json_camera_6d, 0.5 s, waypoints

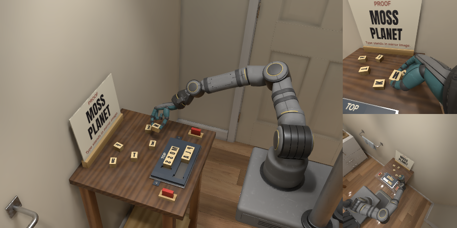R -59 46 1398, -32 95 1, -86 -29 43, 16, tips 12 19 104, 12 58 105, 5 38 53. Base. Camera 1021, 1 -75 -66
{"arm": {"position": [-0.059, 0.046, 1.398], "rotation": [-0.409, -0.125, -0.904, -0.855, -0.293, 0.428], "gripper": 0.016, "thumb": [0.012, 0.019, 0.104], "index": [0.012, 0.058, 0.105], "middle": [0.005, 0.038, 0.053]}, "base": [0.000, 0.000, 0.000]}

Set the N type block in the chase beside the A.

{"arm": {"position": [0.025, 0.128, 1.303], "rotation": [-0.360, -0.100, -0.928, -0.917, -0.146, 0.371], "gripper": 0.001, "thumb": [0.014, 0.036, 0.100], "index": [0.015, 0.042, 0.100], "middle": [0.005, 0.038, 0.053]}, "base": [0.000, 0.000, 0.000]}
